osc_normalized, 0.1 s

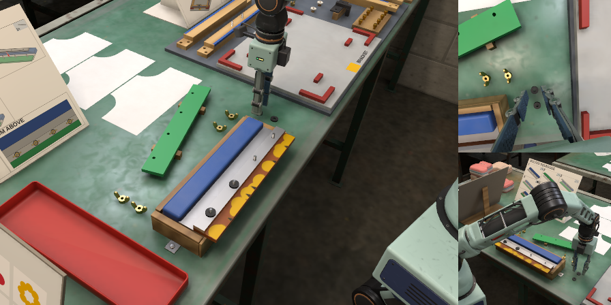R 584 -77 857, 0 1 -100, 42 -91 -1, 34. Base. Camera 11 571 1520, 51 -49 -70, -65 -75 5

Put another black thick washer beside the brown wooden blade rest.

[-0.020, 0.028, 0.136, 0.000, 0.000, 0.000, 0.50, 0.000, 0.000, 0.000]
